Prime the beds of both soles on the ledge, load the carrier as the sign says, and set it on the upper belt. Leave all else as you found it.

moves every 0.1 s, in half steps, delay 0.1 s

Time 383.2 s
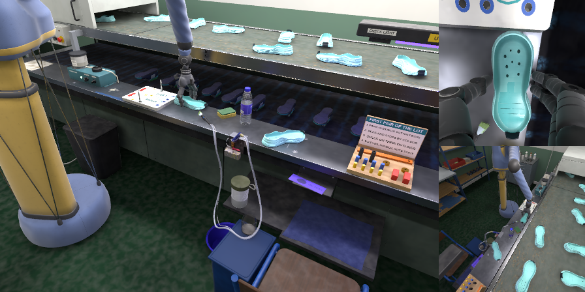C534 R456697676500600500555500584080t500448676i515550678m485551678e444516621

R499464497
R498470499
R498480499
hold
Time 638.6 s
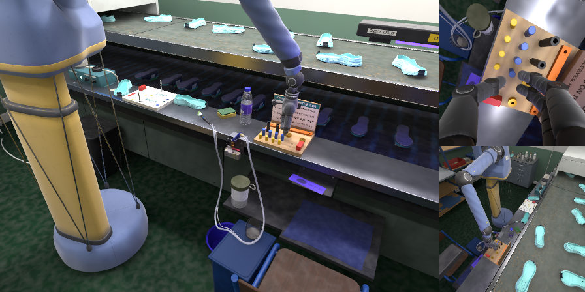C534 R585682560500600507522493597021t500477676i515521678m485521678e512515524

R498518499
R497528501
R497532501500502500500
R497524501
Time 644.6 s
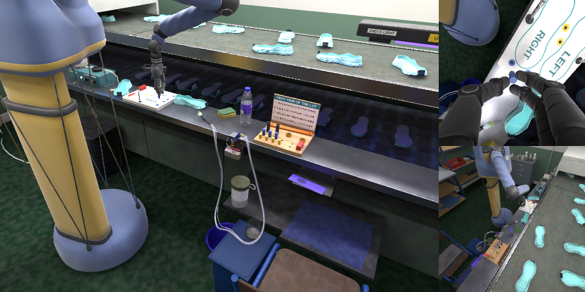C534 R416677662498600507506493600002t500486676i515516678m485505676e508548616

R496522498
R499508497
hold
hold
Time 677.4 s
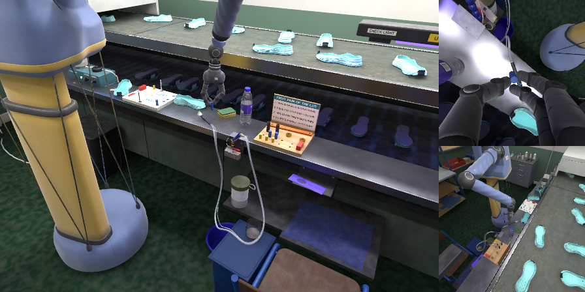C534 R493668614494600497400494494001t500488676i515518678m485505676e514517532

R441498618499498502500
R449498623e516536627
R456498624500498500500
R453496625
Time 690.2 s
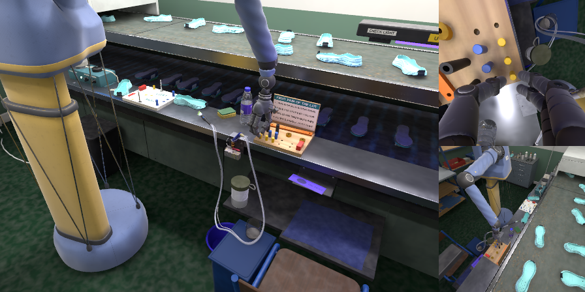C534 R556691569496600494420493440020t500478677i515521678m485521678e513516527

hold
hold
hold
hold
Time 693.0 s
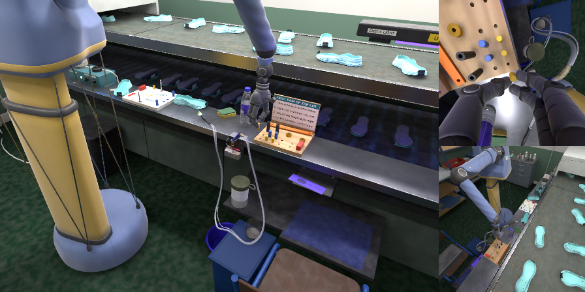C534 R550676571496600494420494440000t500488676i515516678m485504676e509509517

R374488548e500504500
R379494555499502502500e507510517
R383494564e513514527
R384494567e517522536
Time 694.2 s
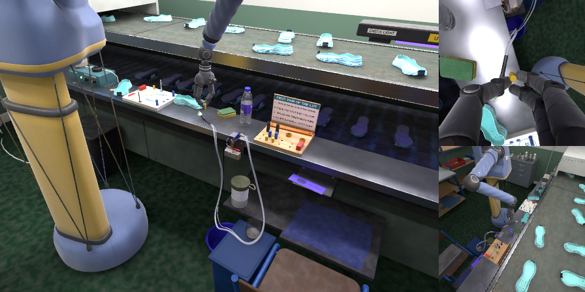C534 R482672616496600494420494441000t500488676i515516678m485504676e516521540

R426494608e510538624
R426494608
R418496601
R412498596
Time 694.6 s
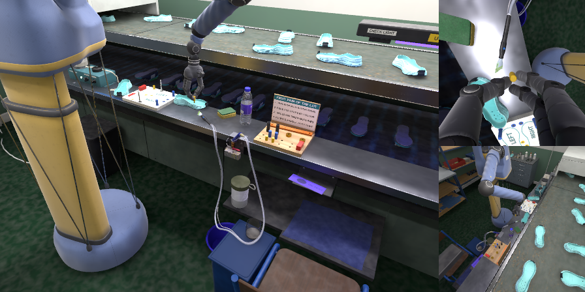C534 R467671639496600494420493441000t500488676i515516678m485504676e519530566

R404498589
R398498583e479534627
R394498582
R397498581
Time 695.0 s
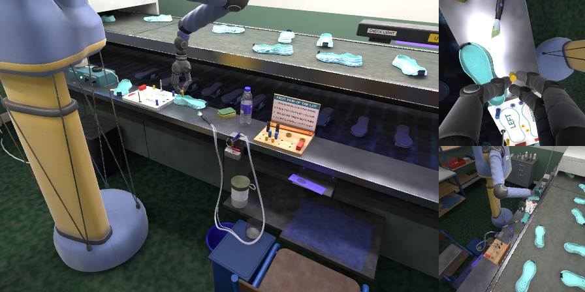C534 R447672659496600494420493441000t500488676i515516678m485504676e516539594

R395498580
R397498581
R398498579e445526618
R397498581e439522617
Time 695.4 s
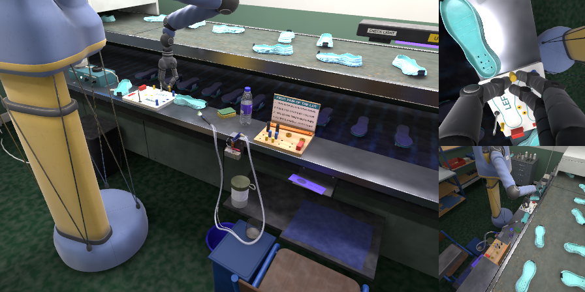C534 R426672677496600494420493441000t500488676i515516678m485504676e507546621

R397498581e435520612
R396500578e430518608
R404508573e428498609
R416526563e432500593
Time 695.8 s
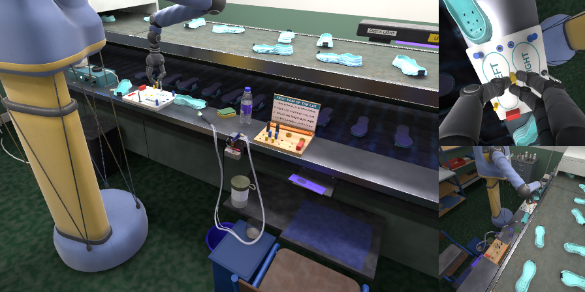C534 R405672694496600494420493441000t500488676i515516678m485504676e493550646

R441544545
R472556519
R492550502
R499534497
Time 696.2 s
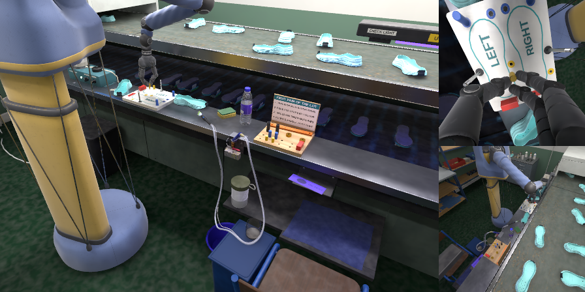C534 R392681705496600494420493441000t500488676i515516678m485504676e481554660

R498518499
R498506499500500500500
hold
R498496499
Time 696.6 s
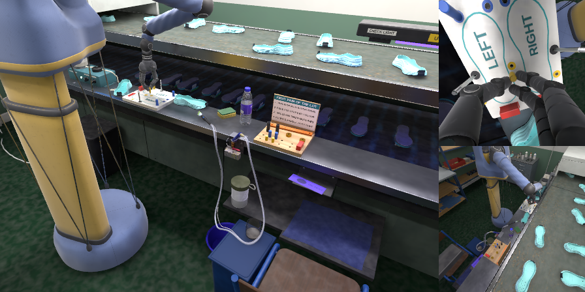C534 R392686704496600494420493441000t500488676i515516678m485504676e480557660

hold
hold
Rt500504499i500491497
hold
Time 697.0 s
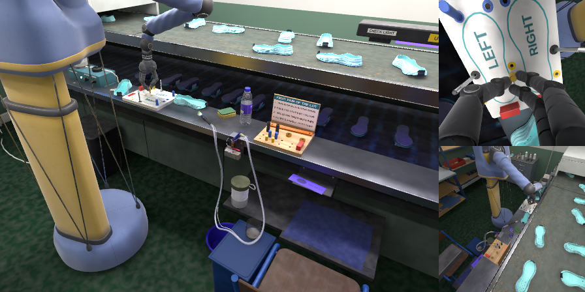C534 R392686704496600494420493441000t500488676i515516678m485504676e480557660

R499498497
hold
Rt500506498
hold
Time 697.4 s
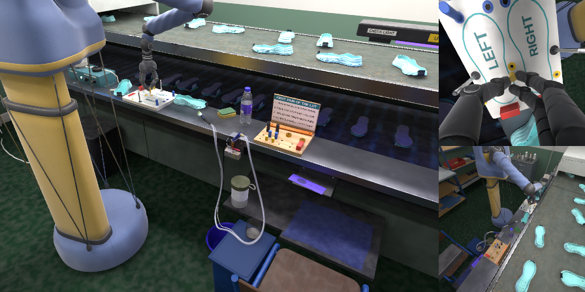C534 R392686704496600494420493441000t500487676i515515678m485504676e480557660

hold
R503500490
R509502484
R509506484
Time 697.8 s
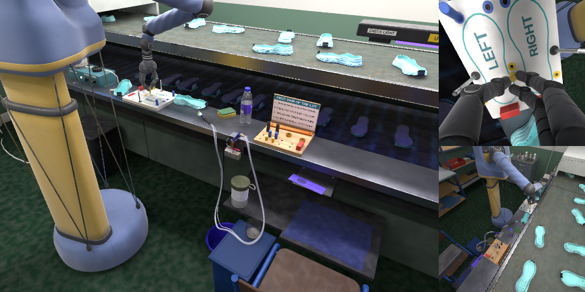C534 R392687704496600494420493441000t500488676i515515678m485504676e480557659

R506508489
hold
R498500499
hold
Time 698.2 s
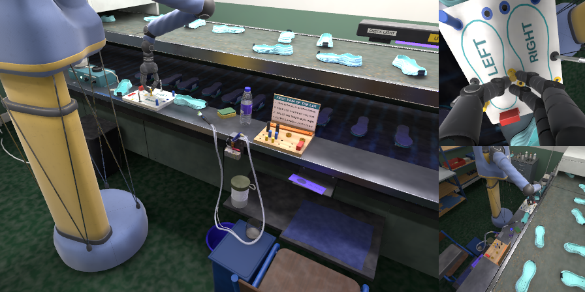C534 R394688701496600494420493441000t500488676i515515678m485504676e482558657

R498498499
hold
hold
hold
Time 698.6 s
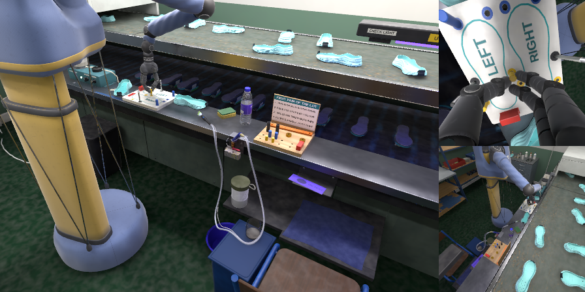C534 R394688702496600494420493441000t500488676i515515678m485504676e482558657

hold
R498500499
hold
R496502498
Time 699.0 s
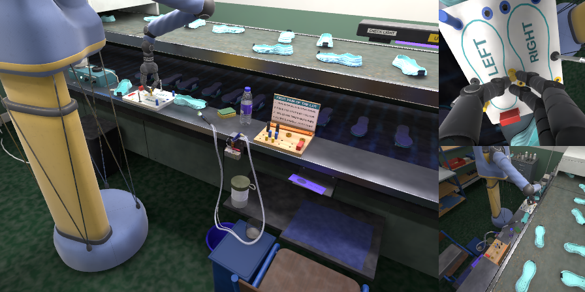C534 R394689702496600494420493441000t500488676i515515678m485504676e482558657

hold
R498502499
R498502499
R496502498
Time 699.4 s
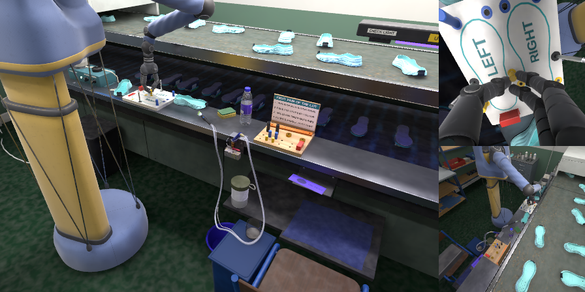C534 R394689702496600494420493441000t500488676i515515678m485504676e481559657

R496502498
R498504499
R498506499
R498506499
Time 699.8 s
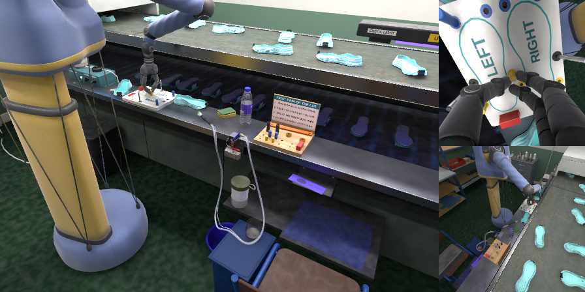C534 R394690702496600494420493441000t500488676i515515678m485504676e481559657

R498506499
R498506499
R498506499
hold
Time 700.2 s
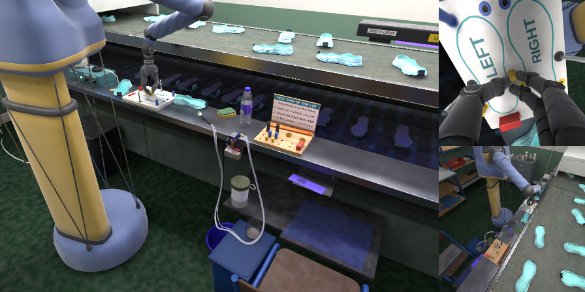C534 R394692702496600494420493441000t500488676i515515678m485504676e481560657

R498496499
hold
R498498499
hold
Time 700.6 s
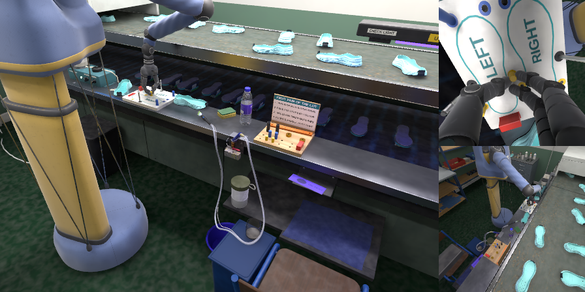C534 R394692702496600494420493441000t500488676i515515678m485504676e481560657

hold
hold
Rt500503499i500494498
Rt500501500i500499500
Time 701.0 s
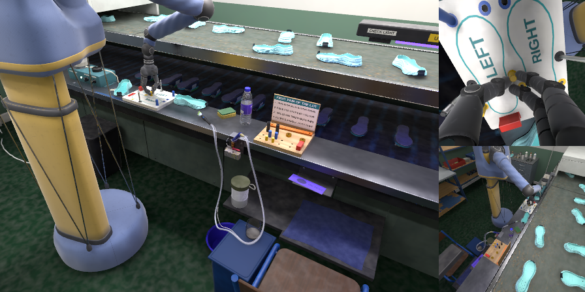C534 R394692702496600494420493441000t500488676i515515678m485504676e481560657

Rt500499500i500501500m500501500
Rt500497500i500502500m500503500
Rt500496499i500503499m500505500
Rt500493500i500506500m500510501
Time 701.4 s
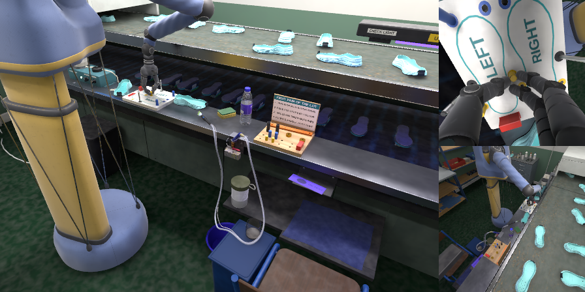C534 R394692702496600494420493441002t500486677i515517679m485505676e481560657

Rt500493500i500506500m500512502
Ri500502500m500510502
Ri500499500m500506501
Rm500503501
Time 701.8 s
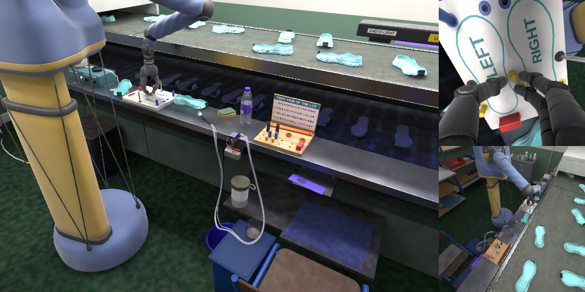C534 R394692702496600494420493441018t500479676i515523678m485517677e481560657

R498492499m500502500
R498480499
R499460497m500501500
R504432493500498500500
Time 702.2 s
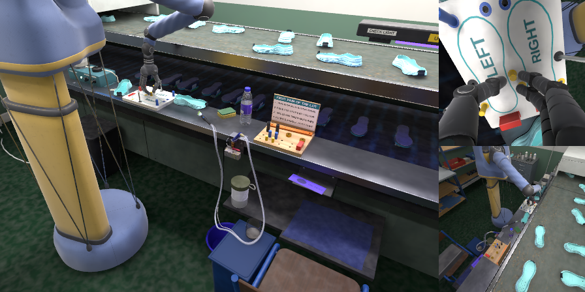C534 R394691702496600494420493441020t500478676i515521678m485520678e481560657

R519420481500496500500
R554436454500492500500
R585464428500490500500e572460418
R603484415500486500500
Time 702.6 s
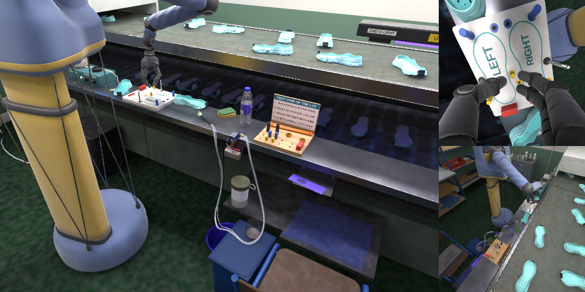C534 R400677697496600494421493439020t500478676i515521678m485520678e489552651

R603492415500486500500
R602498412498486499500
R601498414498486499500e561468383
R603498415498486499500
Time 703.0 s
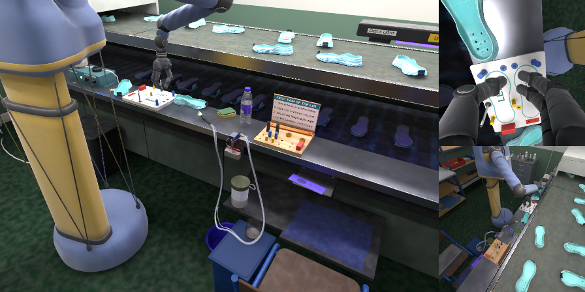C534 R422675679496600494428493431020t500478676i515521678m485520678e504545628

R603498415500486500500
R601498414500486500500
R601498414500486500500e534466370
R600498413500486500500e526464373
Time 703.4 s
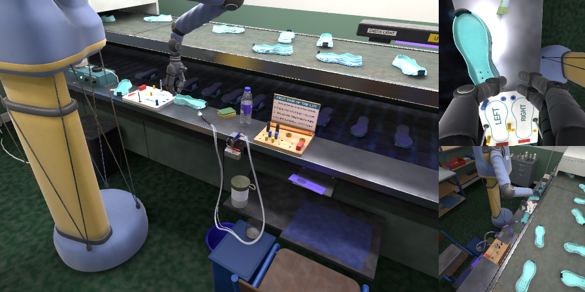C534 R444676661497600494436493424020t500478676i515521678m485520678e515538601

R597498409500486500500e521460368
R588498400501486498500
R582498394501486498500
R574500388498486499500
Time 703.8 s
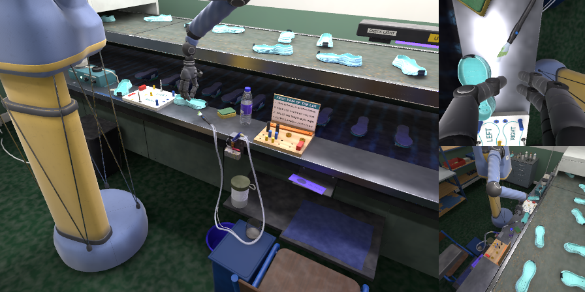C534 R464676641497600494444493417020t500478676i515521678m485520678e519530573

R573498387498488499500
R575498391501488498500
R582500394501486498500
R588500400500486500500
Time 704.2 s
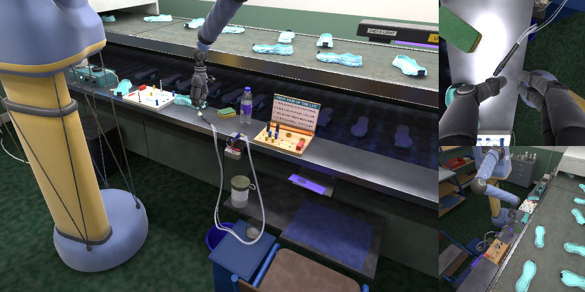C534 R481676617498600493452493412020t500478676i515521678m485520678e518523546

R596500407500486500500
R602500417500486500500
R606500421501486498500
R610498423501486498500
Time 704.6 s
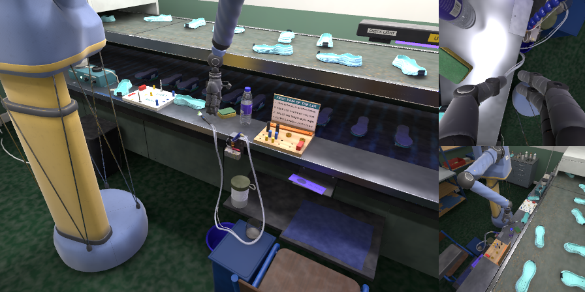C534 R501677597498600493462493408020t500478676i515521678m485520678e513515526

R611498426501486498500
R612500427501486498500
R613502429501486498500e489500469
R615502435499486497500e493512480
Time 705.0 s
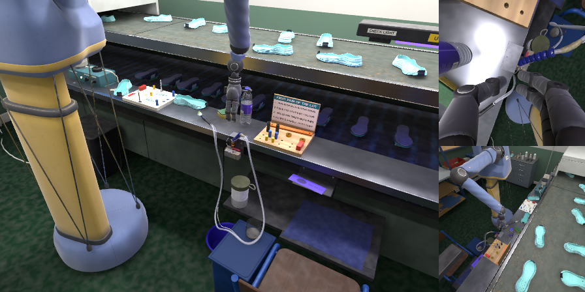C534 R525677581499600493472493404020t500478676i515521678m485520678e509509516

R621502440499486497500
R615504447498488499500
R598508458500488500500
R577514471501490498500
